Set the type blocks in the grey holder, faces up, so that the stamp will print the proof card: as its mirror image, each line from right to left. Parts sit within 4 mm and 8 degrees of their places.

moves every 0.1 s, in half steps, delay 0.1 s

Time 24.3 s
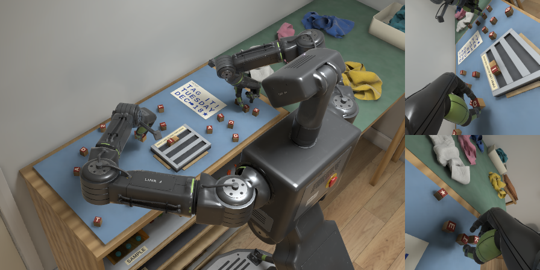C547 R561787564514597480580500560017t515525624i516569625m506544574r490540566l478539560e605714555 L470779511481597515437500423007t515469624i516440625m507455563r490457556l478458551e455722414

L550498515500588500500
L554498516500592500500
L554496516501592499500
R501498499 L554496516501592499500e545500600
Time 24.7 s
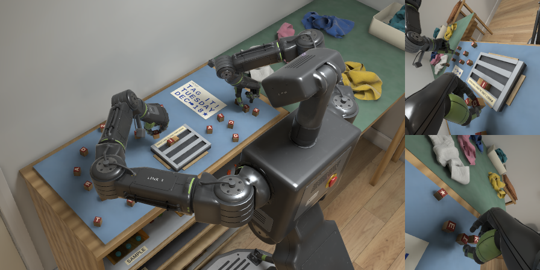C547 R561787564514597480580500560017t515525624i516569625m506544574r490540566l478539560e605713555 L483779516497597524401501487006t516468624i515439626m507455563r490457556l478458551e461728430

L554498516500592500500
L553498518501590501500e571486611
L550496518501586501500e582482605
L540500514500570500500e580488584
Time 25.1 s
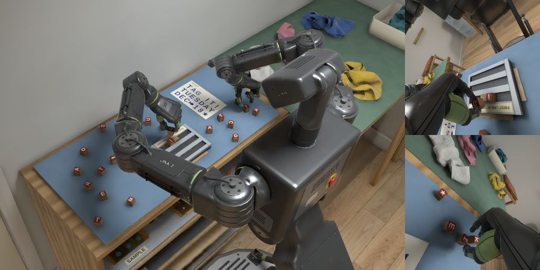C547 R561787564514597480580500560017t515525624i516569625m506544574r490540566l478539560e605714555 L494779520512597522411501546006t516468624i515439626m507455563r490457556l478458551e475726453

L527510507500546500500
L514510500500524500500
L504504496500510500500
hold
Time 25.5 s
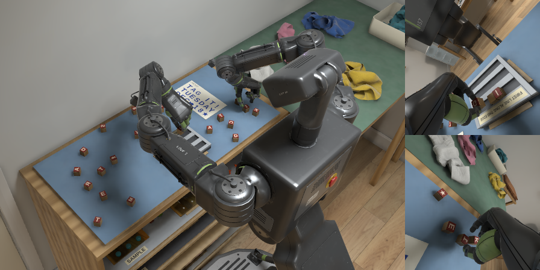C547 R561787564514597480580500560017t515525624i516569625m506544574r490540566l478539560e605714555 L499780521519597517430501571006t516468624i515439626m507455563r490457556l478458551e483726461

hold
hold
hold
hold
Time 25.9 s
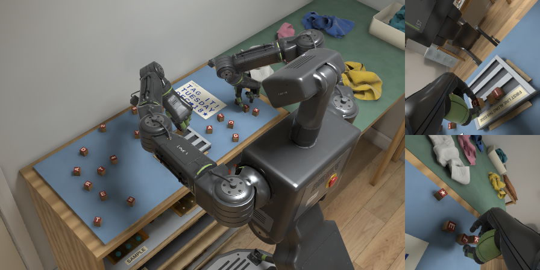C547 R561787564514597480580500560017t515525624i516569625m506544574r490540566l478539560e605714555 L499781521518597517430501571006t516468624i515439626m507455563r490457556l478458551e483726461

L499498496
R499496496
hold
hold
hold
